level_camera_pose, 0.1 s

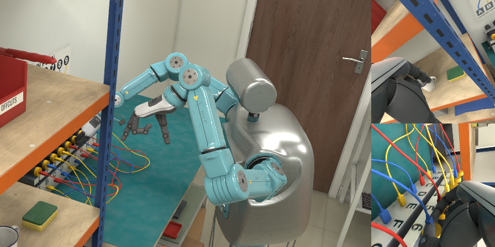R -285 1025 1719, -58 80 18, -26 3 -97, 2, tips 19 34 106, 20 57 108, 7 45 63. L -13 665 1175, 0 100 0, 100 0 9, 72, tips 15 12 123, 16 -105 124, 6 -44 74. Base. Camera 1938, 7 46 89, 99 -14 0
R429756680442580518474503403002t500500500i500500500m500500500 L497666544500600500600500509072t500500500i500500500m500500500 B500500500

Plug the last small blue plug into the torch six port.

R429757680442580518474503403005t500497500i499502500
